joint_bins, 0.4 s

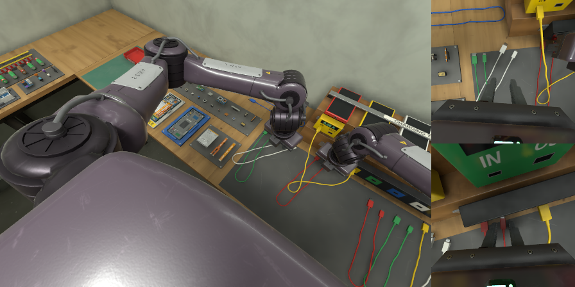R joints 79 18 -106 70 -58 -21 152, 604 -101 835, 33 -7 -94, -20 -98 0, 25. L joints 75 32 -88 99 -73 -30 140, 521 80 916, 34 -6 -94, -19 -98 0, 29. Torso joints 778. Base. Camera 109 44 1473, 40 33 -85, 63 -78 0

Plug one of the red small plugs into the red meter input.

128 126 128 123 128 130 125 0 128 127 128 127 128 128 128 67 128 128 128 128
